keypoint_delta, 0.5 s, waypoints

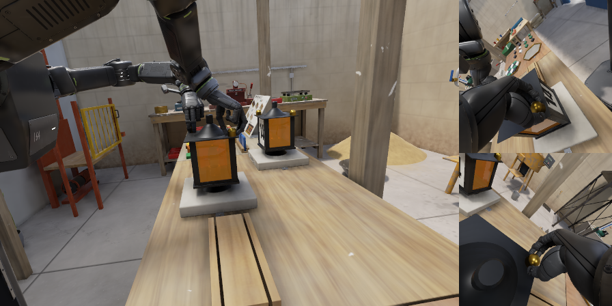R -4 117 627, 0 100 0, 100 0 3, 18, tips 8 25 104, 21 55 105, 5 57 105, -8 36 46, -19 36 42. L -133 118 728, 1 100 0, -26 1 97, 18, tips 12 -24 104, 20 -53 105, 6 -57 105, -9 -36 47, -18 -35 43. Base. Camera 339, -2 28 96, 100 8 0

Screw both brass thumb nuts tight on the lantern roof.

R501501500486500499514500500t503491500i499507500m500505500r500499503l500499503 L503500499495500513503500488t500508500i499491500m500496500r500501503l500501502 B500500500
